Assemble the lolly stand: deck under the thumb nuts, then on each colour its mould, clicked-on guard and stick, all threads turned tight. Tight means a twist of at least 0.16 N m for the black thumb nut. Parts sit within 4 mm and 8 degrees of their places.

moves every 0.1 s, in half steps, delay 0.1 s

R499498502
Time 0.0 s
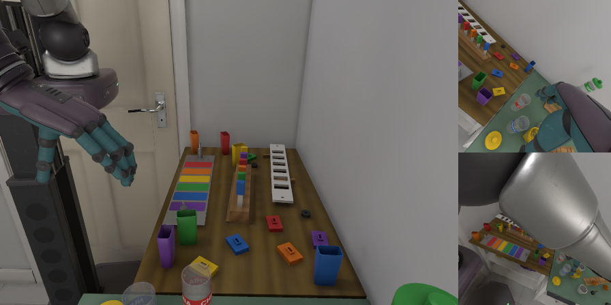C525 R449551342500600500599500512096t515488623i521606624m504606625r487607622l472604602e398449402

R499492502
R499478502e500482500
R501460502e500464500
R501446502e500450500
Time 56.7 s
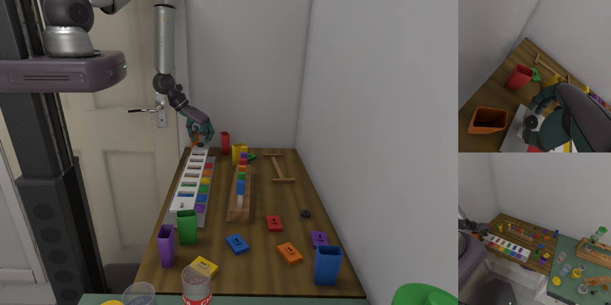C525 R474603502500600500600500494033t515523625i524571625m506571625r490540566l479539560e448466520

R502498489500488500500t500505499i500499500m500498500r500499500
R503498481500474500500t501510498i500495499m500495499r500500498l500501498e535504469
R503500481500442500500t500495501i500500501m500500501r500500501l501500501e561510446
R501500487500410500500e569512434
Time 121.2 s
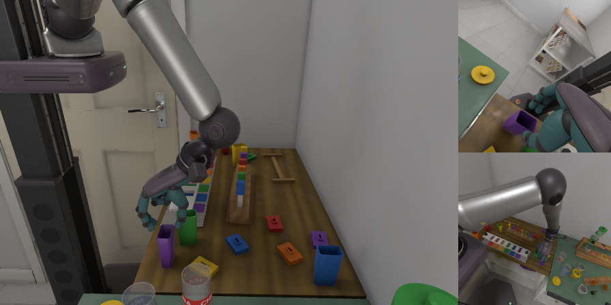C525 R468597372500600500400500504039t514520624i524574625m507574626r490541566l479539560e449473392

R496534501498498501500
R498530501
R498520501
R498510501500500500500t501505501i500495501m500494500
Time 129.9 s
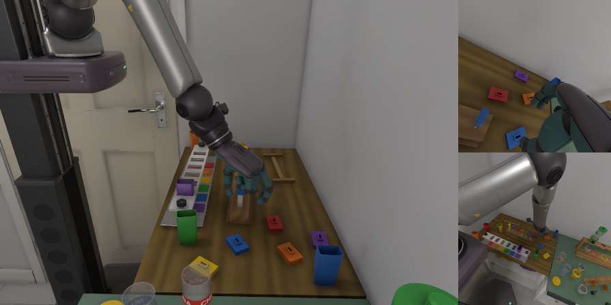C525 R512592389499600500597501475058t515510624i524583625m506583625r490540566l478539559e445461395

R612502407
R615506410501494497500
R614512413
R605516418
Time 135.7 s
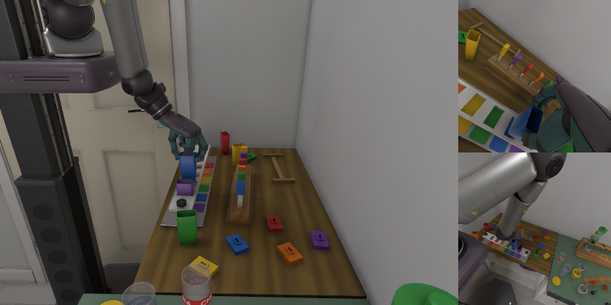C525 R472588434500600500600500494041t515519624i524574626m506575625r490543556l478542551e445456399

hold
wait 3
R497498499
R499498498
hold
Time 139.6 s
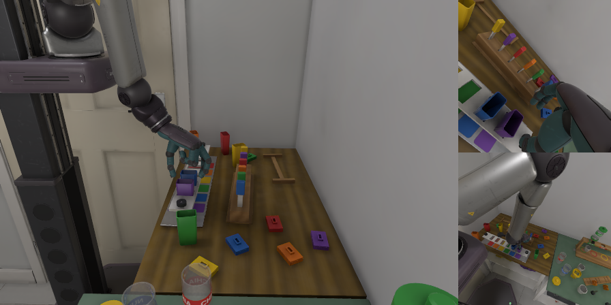C525 R474591414502599483600500509058t515510625i524584626m507583626r490541562l479539557e442455397

R508516377r500500502l500500502
R506524405498498501500r500500502
R503528437l500500501
R501520470
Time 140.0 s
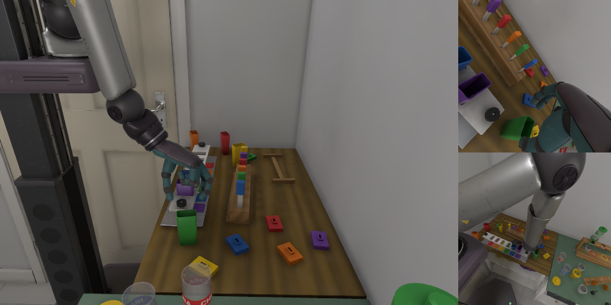C525 R476594391504597476599500515058t515510625i524584626m507583626r490541565l478538559e432457389

hold
hold
hold
hold
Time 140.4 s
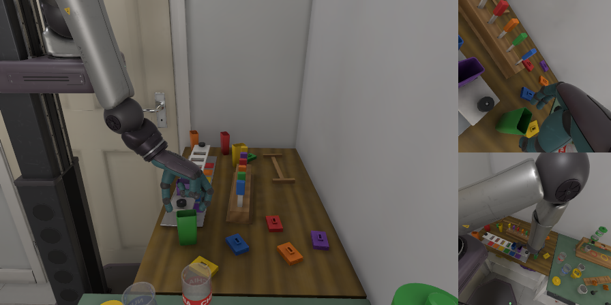C525 R476597387503597476599500515058t515510625i524584626m507583626r490541565l478539559e430460387

hold
hold
hold
R499500503
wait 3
R499512503
R499526503499498498500
R499536503
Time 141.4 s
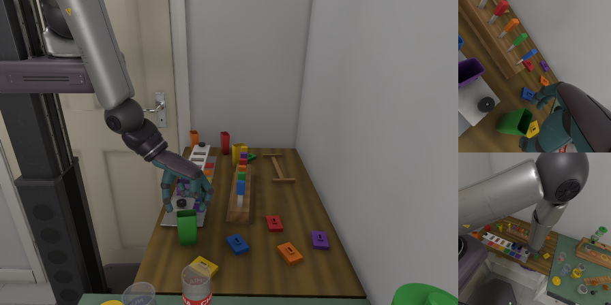C525 R476598388503597476599500515058t515510625i524584626m507583626r490541565l478539559e431462386

R498534501
R498522501
R498512501t500505500i499495500m500494500
Rt500511500i499489500m500489500
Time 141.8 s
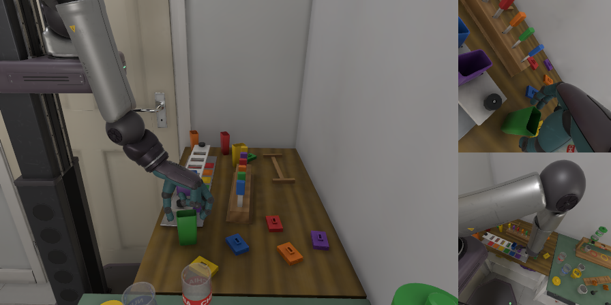C525 R476604388504597476599500516058t515510625i524584626m507583626r490541565l478539559e433467384

Rt500507500i500492500m500496500
Rt500505499i500498499m500497499
Rt500509498i500498499m499495498r500500498l501501498
Rt501514497i499494499m499492498r500500497
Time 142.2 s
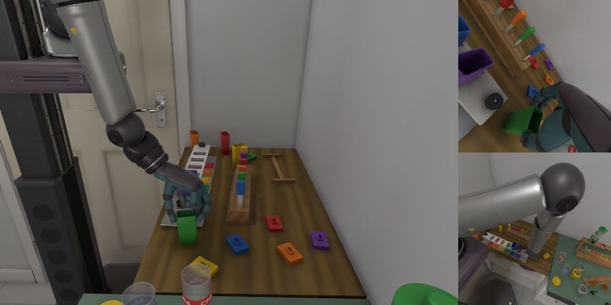C525 R477604388504597476599500516044t515517625i524576626m507576626r490541565l478539559e433467384

R499494503l501501497
R497478503t500513498i499492499m500492498r500500497
R498456507500502500500r500500497l500500498
R496424523500508500500l500500498
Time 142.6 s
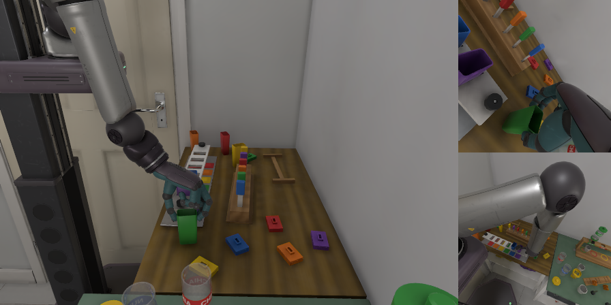C525 R477602388504597476599500516041t515519624i523575625m506575625r490541562l479540556e432464385

R496400545500512500500r500500497l500500498
R494392573500518500500e512392581
R494400595500520500500r500501497l500501498
R493416614500520500500
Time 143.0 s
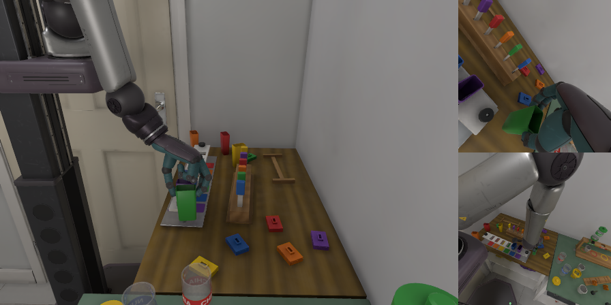C525 R476587394503597476600500509041t515519624i523575625m506575625r490541559l479540554e433450394

R492430623500520500500
R490448633500516500500r500501498l500501499
R489466637500512500500
R488490640e572500590
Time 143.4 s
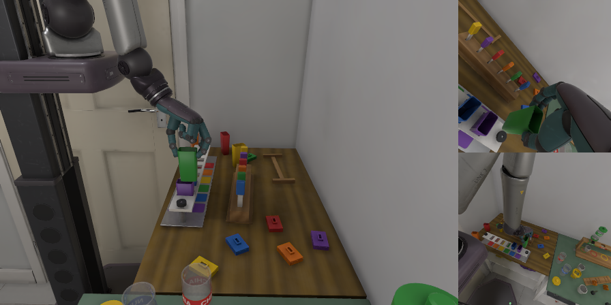C525 R475573419500597476600499496041t515519624i523575625m506575625r490542556l478541552e443435418

R489514635e588530577
R490550618501502502500e607574555
R493576591e614608539
R494580556e595612517
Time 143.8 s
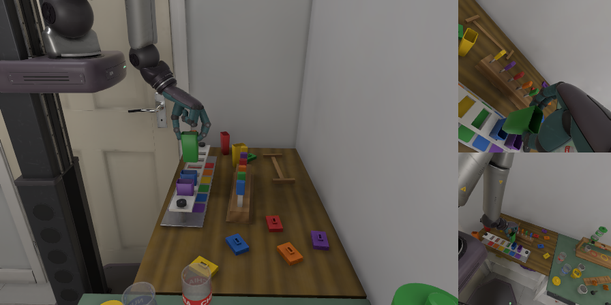C525 R473575440499597476600499494041t515519624i523575625m506575625r490542556l478542551e455441428

R496566527
R497540508
hold
R497504499
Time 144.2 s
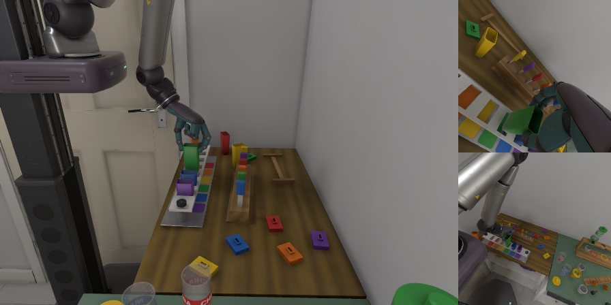C525 R473588447498597476600500494041t515519624i523575625m506575625r490542556l478542551e469457430

hold
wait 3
R499498496
hold
hold
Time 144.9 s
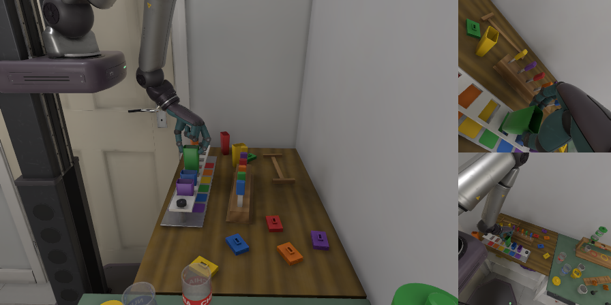C525 R473589447499597476600500494041t515519624i523575625m506575625r490542556l478542551e469458430

hold
hold
R498504501
R496508500497498499500
R496514500
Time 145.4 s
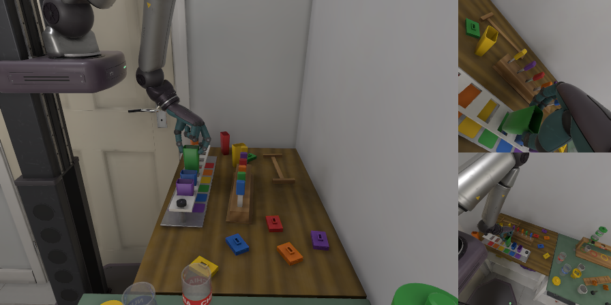C525 R473589447499597476600500494041t515519624i523575625m506575625r490542556l478542551e469458430

R497516499
R497512499
hold
hold
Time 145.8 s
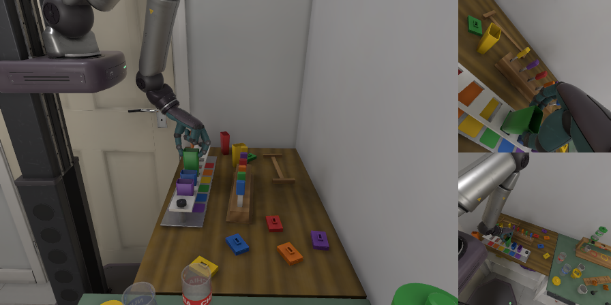C525 R473591447499597475600500495041t515519624i523575625m506575625r490542556l478542551e471462430

hold
R498514501
R498528501
R498542501
R497546499
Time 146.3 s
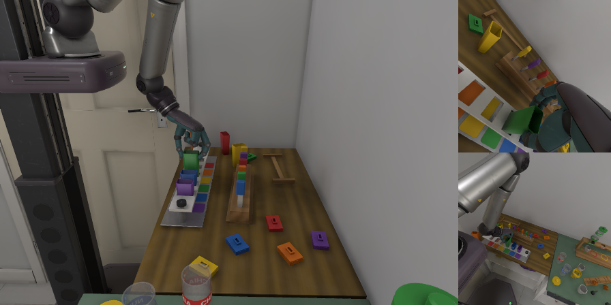C525 R473594447499597475600500495041t515519624i523575625m506575625r490542556l478542551e473465430

R497542499e515552490
R497534499e511542489
Re505522492
R498508501
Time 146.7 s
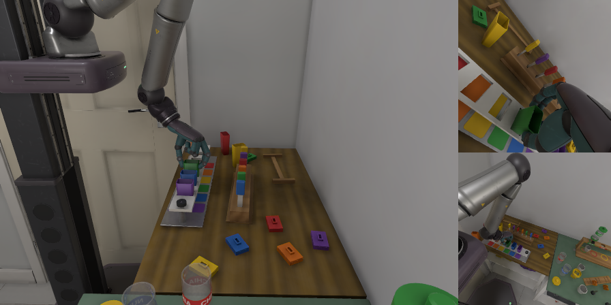C525 R473602447499597475600500495041t515519624i523575625m506575625r490542556l478542551e476475429

hold
hold
hold
Rt500510498i500495499m500494499r500501500
R499496498t500503500i500498500m500498500r500501500
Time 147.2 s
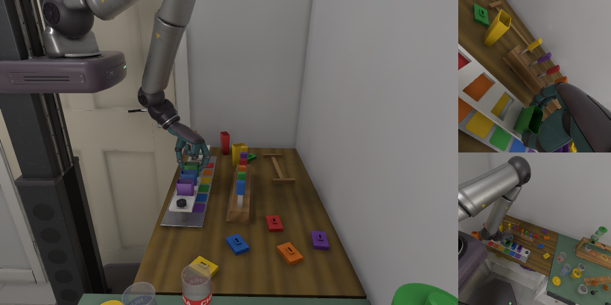C525 R473603447499597475600499495041t515519624i523575625m506575625r490542556l478542551e476475429

Rt500499500i500501500m500501500r500499500
R497492499t500497500i500504500m500503500r500499500
R498478501t500496500i500505500m500505500
R498460505500498500500t500500499i500501500m500501500
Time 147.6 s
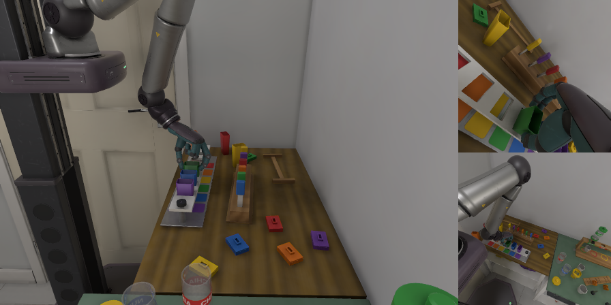C525 R473602447499597475600500495045t515517624i523576625m506576625r490542556l478542551e476475429

R497452525500484500500t500496500i500503500m500504500r500500503l500499501
R491454553498466501500r500499504l501497503
R489466582497446499500i500503500r500499507l501498505
R487476599496432500500l500499503
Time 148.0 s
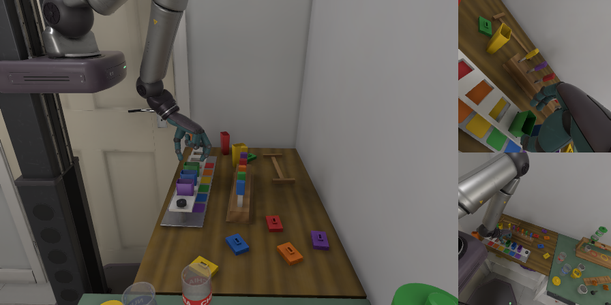C525 R472594453502597474600500508054t515513624i523581625m506581625r491541559l479539554e475465435

R486486602495422498500r499499504l500500502e511490562
R487492598495420498500r499500502l500500502e508492555
R486496591495418498500r500500502e504492550
R487498589497418497500
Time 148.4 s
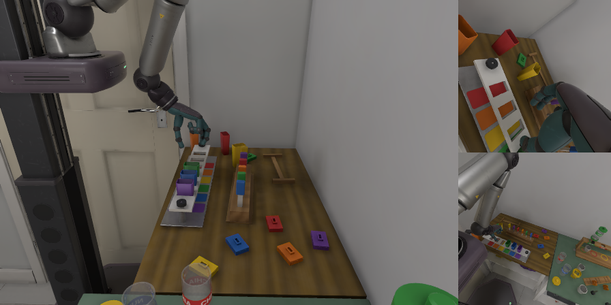C525 R471591469514596475588500547055t515512624i523582625m506582625r490540564l478539557e476464443

R487500587497418497500r500500501l500500502
R488500584499420496500
R488502584499420496500
R488502584498420494500
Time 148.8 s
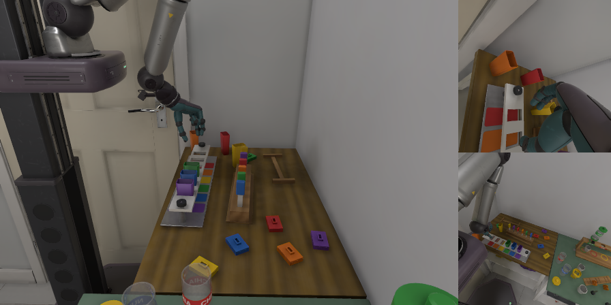C525 R470591485527595482554500584055t515512624i523582625m506582625r490540566l478539559e476462452

R489504588498418494500
R489508592500420496500l501500500e498498522
R490512594500422496500
R491516592502428495500
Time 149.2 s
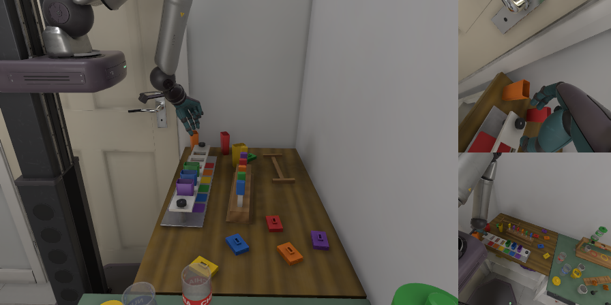C525 R468593504536593499500501600055t515512624i523582625m506582625r490540566l479539559e475460460

R491520576501444497500
R493522554502462499500
R496516529502480499500
hold
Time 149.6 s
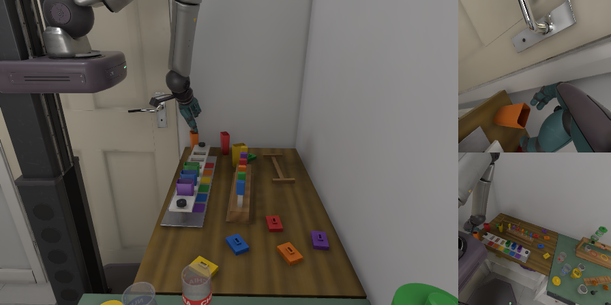C525 R467596518536593511468501595055t515512624i523582625m506582625r490540566l479539559e477464463

R498500501
hold
hold
hold
R497514497
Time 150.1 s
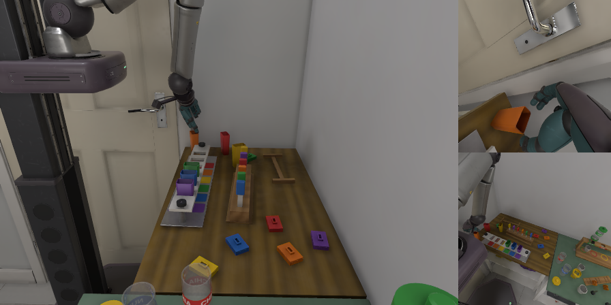C525 R467597518536593512466500594055t515512624i523582625m506582625r490540566l479539559e477465463

R497528497500498500500
R497538497
R499534498
R499524498
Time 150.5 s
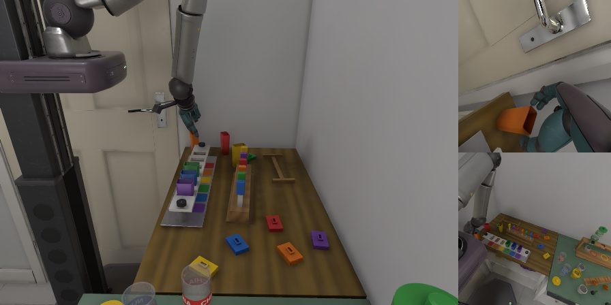C525 R467603518535593513465500594055t515512624i523582625m506582625r490540566l479539559e479470464

Rt500505500i500494500m500494500
Ri500490500m500490500
Rt500505500i500495500m500495500
Rt500504500i500495500m500495500
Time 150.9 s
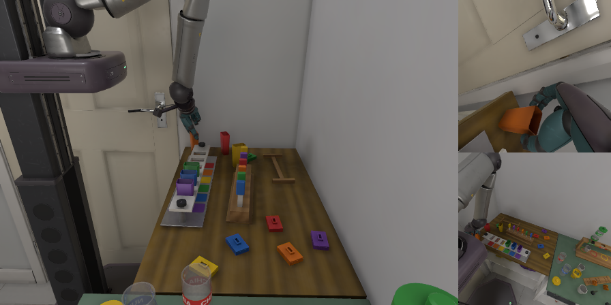C525 R467604518535593513465500594044t515515624i523575625m506575625r490540566l479539559e480472465

Rt500502500i500499500m500499500
Rt501507499i500496499m500496499r500500498l500500499
Rt501513498i500494499m500494498r500500497l500500497
R497500497t501514498i499493499l501500497
R497496497t501515498i499492499m500492498r500500497
